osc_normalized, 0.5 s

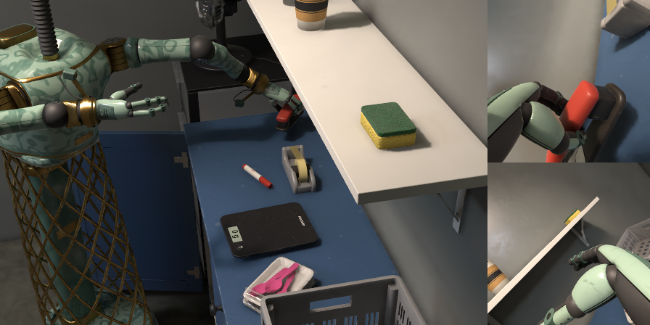R 462 -38 1247, 20 98 6, 98 -20 1, 81, tips 13 -10 103, 18 89 104, 3 90 105. L 359 592 880, 10 46 -88, -95 -22 -23, 24, tips 14 -22 103, 19 -57 105, 4 -61 105. Camera 1435 -872 1907, -55 63 -55, 77 63 -4

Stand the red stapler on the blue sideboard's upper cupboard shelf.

[-0.002, -0.003, 0.001, 0.000, 0.000, 0.000, -1.00, 0.000, 0.000, 0.000, 0.000, 0.000, 0.000, 0.000, 0.000, 0.000, -0.419, -0.532, -0.053, 0.006, -0.040, 0.132, 0.76, -0.007, 0.017, 0.012, 0.000, -0.014, 0.001, 0.000, 0.000, 0.000]
